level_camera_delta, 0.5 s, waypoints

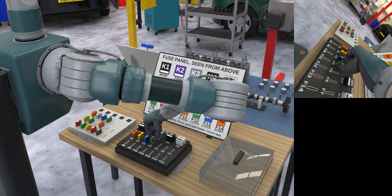R -4 685 970, -3 100 3, -76 -4 64, 0, tips 16 37 124, 16 55 125, 6 44 64, -10 43 57, -22 41 52. Base. Camera 1610, -2 47 88, 100 4 0

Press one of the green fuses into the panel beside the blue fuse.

R501515498500500500500t505534482i507467480m500501499r500500499l501500499 B500500500
